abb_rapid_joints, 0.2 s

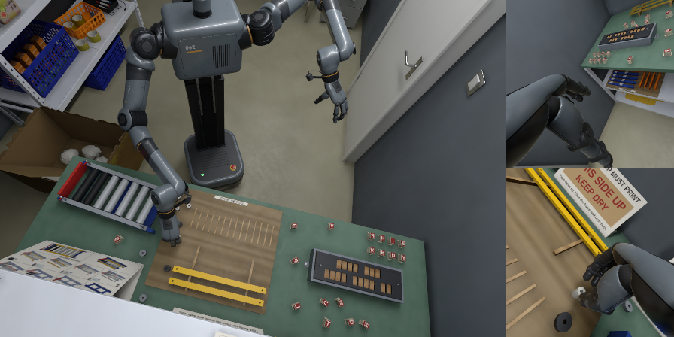R joints 28 31 -30 73 18 -55 40, 687 -283 62, 0 0 -100, 99 -16 0, 21, tips 16 28 123, 25 66 124, 6 66 125, -13 40 67. L joints 90 138 -98 128 -101 51 -140, 399 442 324, 0 0 -100, -90 -43 0, 96, tips 17 13 122, 29 -106 123, 6 -107 125, -18 -107 121. Torso joints 797. Base. Camera 951 -139 1178, -39 20 -90, 29 95 9
T_ROB_R: MoveAbsJ [28.5,31.4,-30.4,72.8,18.2,-54.8,40.2], vmax, fine, tool0;
T_ROB_R: g_MoveTo 20.8;
T_ROB_R: Set_thumb [16.4,28.4,123.3];
T_ROB_R: Set_index [25.2,65.9,124.5];
T_ROB_R: Set_middle [5.6,65.6,124.9];
T_ROB_R: Set_ring [-13.1,40.5,66.5];
T_ROB_L: MoveAbsJ [89.6,138.4,-97.6,128.1,-100.7,51.0,-139.7], vmax, fine, tool0;
T_ROB_L: g_MoveTo 96.0;
T_ROB_L: Set_thumb [16.9,12.6,122.0];
T_ROB_L: Set_index [29.1,-106.0,123.5];
T_ROB_L: Set_middle [5.6,-106.9,124.6];
T_ROB_L: Set_ring [-18.0,-107.0,121.0];
Set_torso [797.4];
Set_base [0.0,0.0,0.0];

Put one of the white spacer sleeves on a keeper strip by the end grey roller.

T_ROB_R: MoveAbsJ [28.5,30.6,-30.9,70.3,17.7,-52.6,40.2], vmax, fine, tool0;
T_ROB_R: Set_thumb [16.6,28.7,123.4];
T_ROB_R: Set_index [25.0,66.7,124.6];
T_ROB_R: Set_middle [5.6,66.3,125.0];
T_ROB_R: Set_ring [-13.4,40.9,66.1];
